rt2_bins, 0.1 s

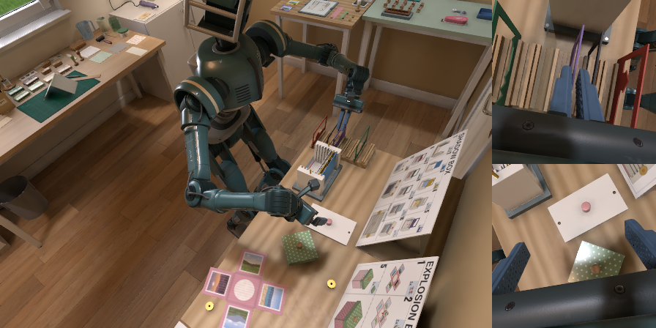R 529 -302 193, 14 56 -82, 97 -24 -1, 110. L 445 136 124, 3 -56 -83, -100 -1 -3, 7. Base. Camera 729 -748 1011, -44 46 -77, 81 58 -12

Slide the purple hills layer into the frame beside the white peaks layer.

0 128 128 128 128 128 128 0 128 128 128 128 128 128 255 128 128 128
